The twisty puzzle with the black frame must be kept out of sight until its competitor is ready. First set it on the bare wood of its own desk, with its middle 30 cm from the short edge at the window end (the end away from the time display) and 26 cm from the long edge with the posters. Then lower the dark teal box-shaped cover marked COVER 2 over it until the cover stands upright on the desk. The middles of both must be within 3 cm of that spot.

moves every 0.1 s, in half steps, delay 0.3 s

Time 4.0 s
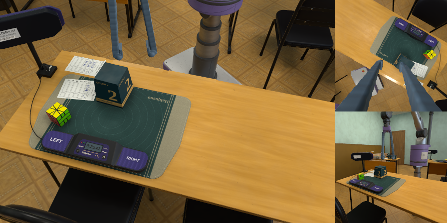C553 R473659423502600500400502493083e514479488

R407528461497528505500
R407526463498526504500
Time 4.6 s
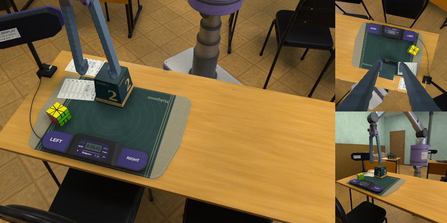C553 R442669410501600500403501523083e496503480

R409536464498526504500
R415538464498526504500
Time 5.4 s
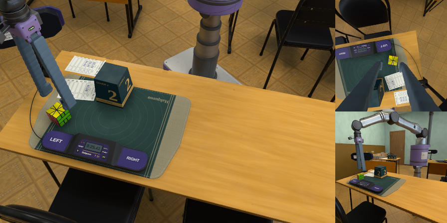C553 R409687397500600500416501555083e478549473

hold
hold
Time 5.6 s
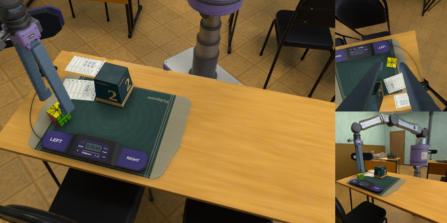C553 R409690396499600499417500555083e478550473

R500496500
R499502498498500501500
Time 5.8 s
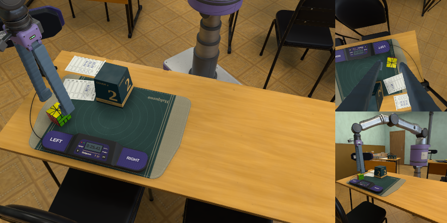C553 R409690396499600499417500555083e478550473

R496510495
R495522491497502503500
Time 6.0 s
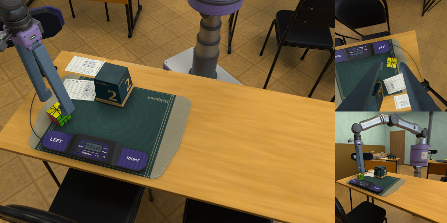C553 R409690396499600499417500555083e478550473

R495542488495502504500
R497550490
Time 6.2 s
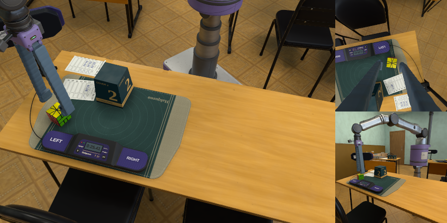C553 R409691396499600498417500555083e478550473

R498550494497502503500
R497540497497502500491
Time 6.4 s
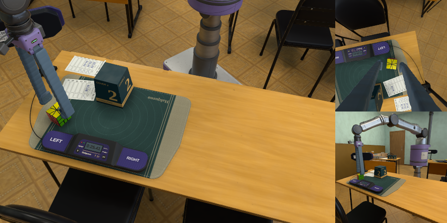C553 R408696394498600497417500556083e478552473

R500524500
R497512500
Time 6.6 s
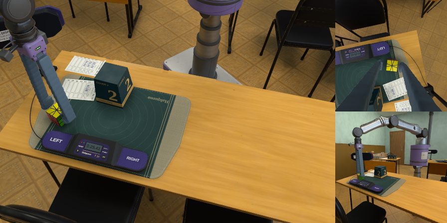C553 R408702394497600497418500557083e478556472

hold
R501498502
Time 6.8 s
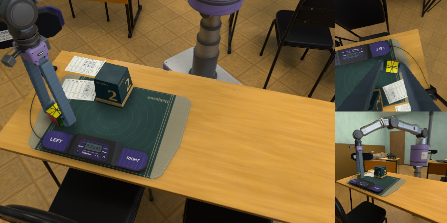C553 R408705393498600496418500557074e478559472

hold
R500498500500500500477
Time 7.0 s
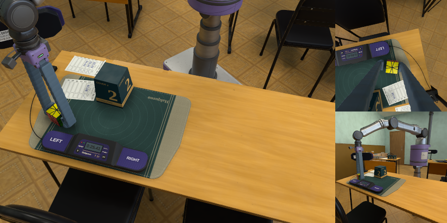C553 R408705393498600496418500557074e477560472

R500496500
hold
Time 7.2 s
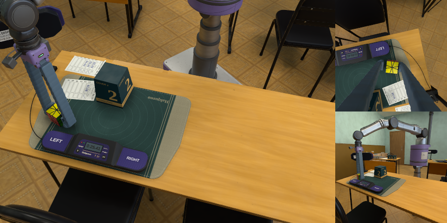C553 R408706394498600496418500557074e478559472

hold
hold
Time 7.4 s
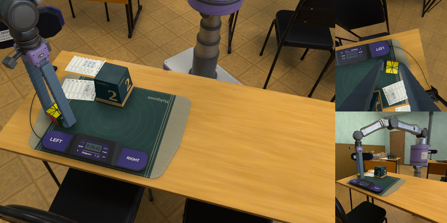C553 R408706393498600496418500557054e478559472

R498498501500500500496
hold
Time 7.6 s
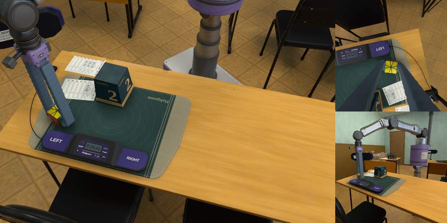C553 R408706393497600496418500557054e478559472

hold
hold
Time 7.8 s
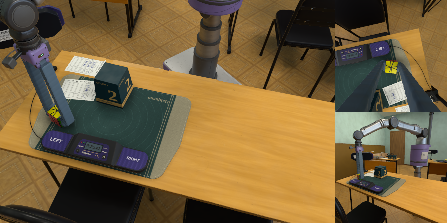C553 R408706393498600496418500557054e478559472

hold
R500496500
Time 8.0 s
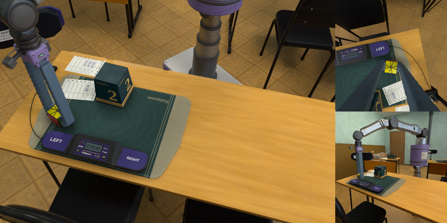C553 R408706393498600496418500557054e478559472

hold
hold
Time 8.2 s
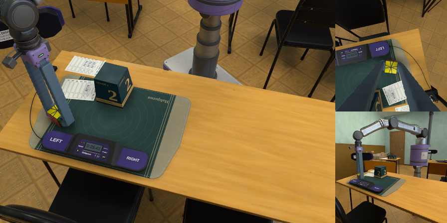C553 R408706393498600496418500557054e478559472

R501484502
R504470502
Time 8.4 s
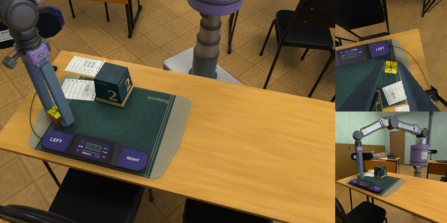C553 R408705393497600496418500557054e478559472

R517450499500498500500
R539442496
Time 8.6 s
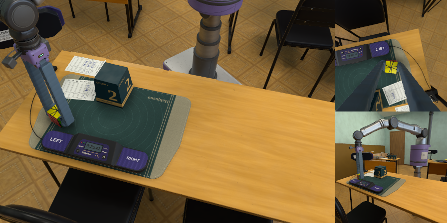C553 R408705394497600496418500557054e478558472

R567444493503498500500
R593456490503496500500
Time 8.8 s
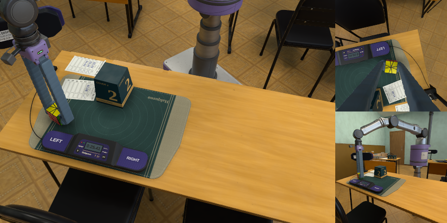C553 R409700393497600495417500556054e479552472

R605474488502494499500
R608486488500494497500
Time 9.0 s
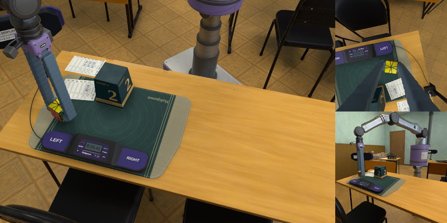C553 R416694393497600495417500556054e483541472

R608492488502494496500
R608494488502496496500
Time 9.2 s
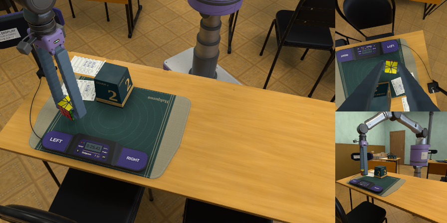C553 R427691391496600495416499554054e489531470

R610498488502496496500
R610498488500494497500
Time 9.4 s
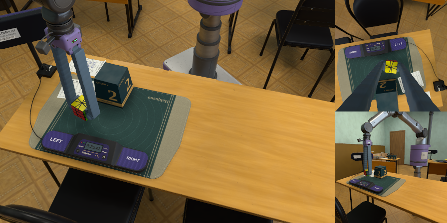C553 R439691390496600495415499552054e495525468

R608496488500494497500
R608496488500496497500
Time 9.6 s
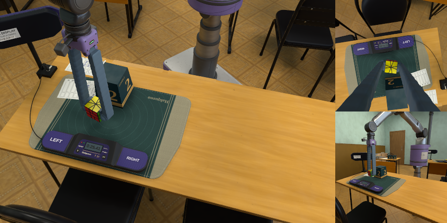C553 R451691388496600495414499551054e502520466

R606498489503496497500
R608496488502494499500
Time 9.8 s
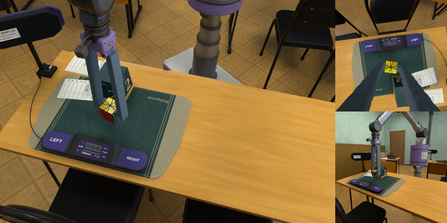C553 R463691387496600495413499549054e508516464

R610496488500494497500
R608496488500496497500
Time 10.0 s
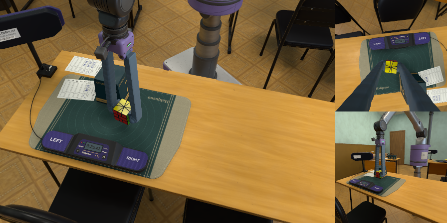C553 R475691386496600495412499548054e515513462

R608496488500496497500
R608498488500494497500
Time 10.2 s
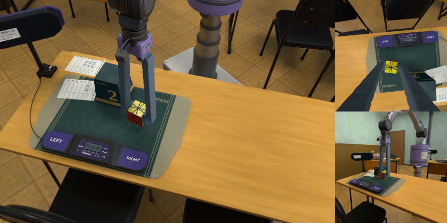C553 R487691384496600495411499546054e522510460

R609498490500494497500
R608496488500494497500
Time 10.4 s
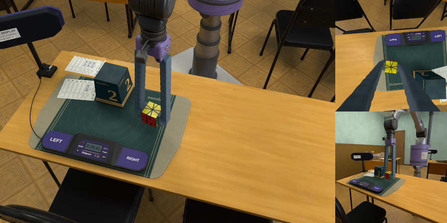C553 R499691383496600495410499544054e529508459

R608496488
R608496488500496497500
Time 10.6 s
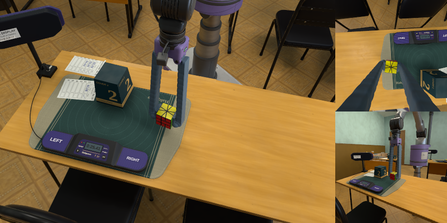C553 R511691382496600495409499542054e536506457

R609498490500494497500
R608498488500494497500
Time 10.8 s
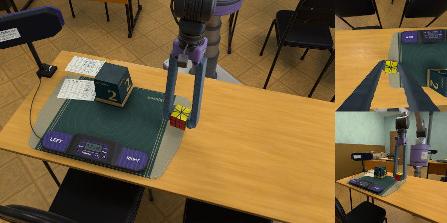C553 R523691380497600495409499541054e544505456

R608498488500494497500
R608496488
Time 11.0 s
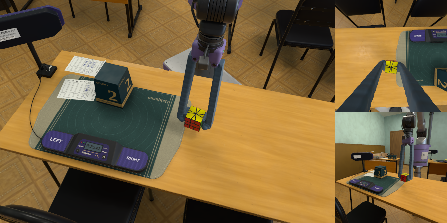C553 R535691379497600495408499539054e551505455

R608496488500496497500
R608498488499494496500
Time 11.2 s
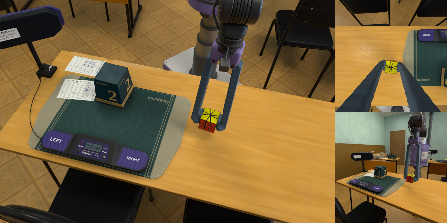C553 R547691378497600496407499537054e559505454

R608502488497494497500
R604504491499494498500
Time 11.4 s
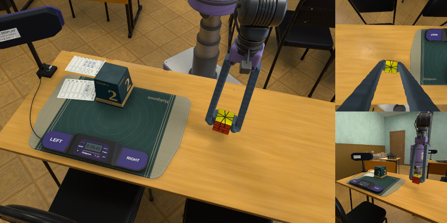C553 R559691376497600496407499536054e566505453

R593510493
R574516492500496497500
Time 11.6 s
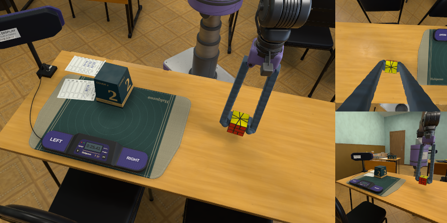C553 R571692375497600495406499534054e573506452

R543520495
R516520500
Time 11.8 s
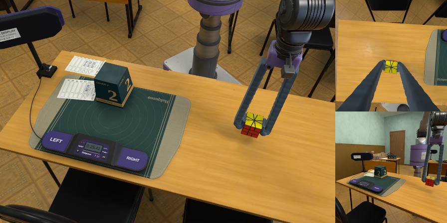C553 R582693374497600496405498532054e581508451

R500510500
hold
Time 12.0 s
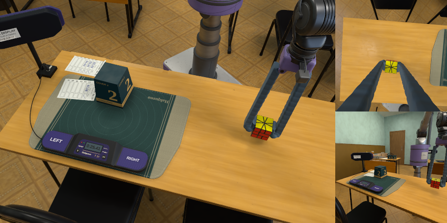C553 R587696373497600496405498531054e584510450

hold
hold
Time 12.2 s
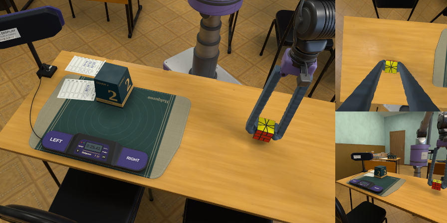C553 R587697373498600496405500531054e583511450

R499510498
R500524497
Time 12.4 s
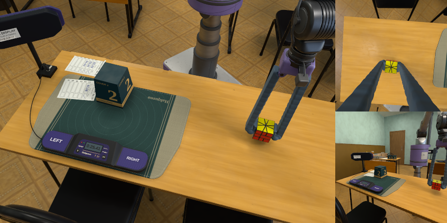C553 R587697373498600495405500531054e583511450

R499534498
R499534498
